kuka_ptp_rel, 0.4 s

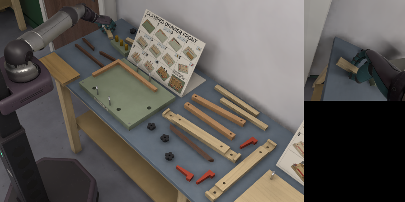R joints -22 95 45 34 -108 59 100, 736 322 21, 17 -7 -98, 91 -38 19, 28, tips 15 24 124, 24 67 125, 6 68 125, -10 40 66, -21 39 60. Torso joints 830. Base. Camera -402 -1351 1440, 47 53 -71, 75 -67 0

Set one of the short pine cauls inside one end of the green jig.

PTP_REL {A1 -0.01, A2 0.28, A3 0.58, A4 -0.29, A5 -0.49, A6 0.12, A7 -0.18}
GRIP(8.2)
SET_thumb({thumb_x 0.1, thumb_y 7.9, thumb_z -0.7})
SET_index({index_x -0.2, index_y -4.0, index_z -0.1})
SET_middle({middle_x 0.0, middle_y -4.0, middle_z 0.1})
SET_ring({ring_x 0.0, ring_y -0.1, ring_z -1.6})
SET_little({little_x -0.5, little_y 0.0, little_z -1.0})
